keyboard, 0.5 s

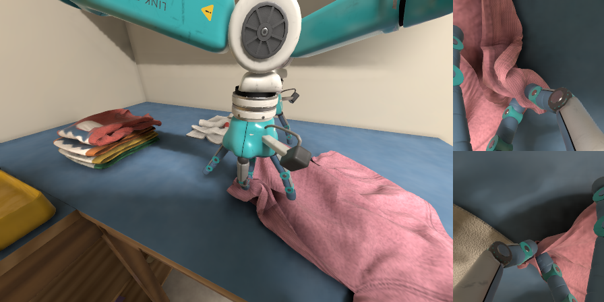R 111 202 412, 0 100 0, -39 0 -92, 0, tips 0 2 121, 76 0 122, 0 16 121, -76 0 122. L 36 194 206, 0 100 -1, -38 -1 -92, 0, tips 0 4 124, 77 0 122, 0 -9 127, -83 0 119. Base. Head 3 32. Camera 252, 0 52 85, 100 0 0

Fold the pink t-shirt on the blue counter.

R> d1 w4 x1 L> f2
